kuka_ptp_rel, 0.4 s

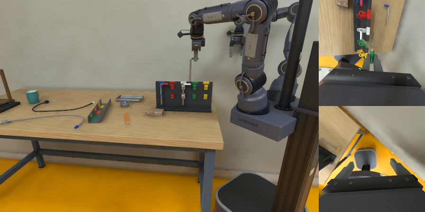R joints -10 12 11 92 -21 85 25, 411 -170 1151, 0 0 -100, 0 -100 0, 110. L joints -5 -12 -8 104 -5 72 40, 362 277 1176, 27 -26 -93, 67 -65 37, 10. Torso joints 539. Base. Camera -471 1102 1335, 77 -52 -36, -57 -82 -3

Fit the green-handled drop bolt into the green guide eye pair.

L: PTP_REL {A1 -0.53, A2 -2.59, A3 2.09, A4 3.53, A5 -0.57, A6 -0.72, A7 2.85}
L: GRIP(0.0)
